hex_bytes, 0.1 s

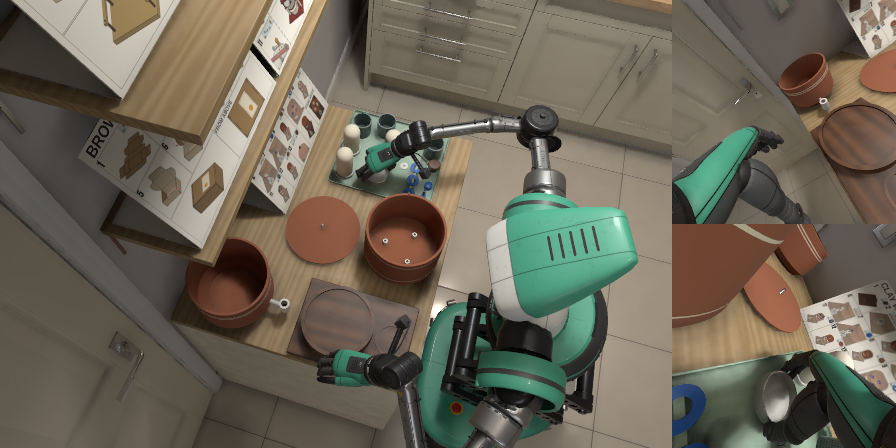R 117 1530 911, -8 97 24, -94 1 -35, 69, tips 16 5 124, 23 89 125, 6 89 125, -10 40 61, -21 39 55. L 27 1326 278, 0 100 0, 96 0 -27, 96, tips 15 12 123, 21 -106 124, 4 -106 125, -13 -107 122, -28 -104 102. Base. Camera 1556, 0 90 43, 100 0 0

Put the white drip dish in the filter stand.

7FE8007F58008008006EA800800800800800800800800800800800800800800800800800800800800800000800800800800800800800800800800800800800800800800800800
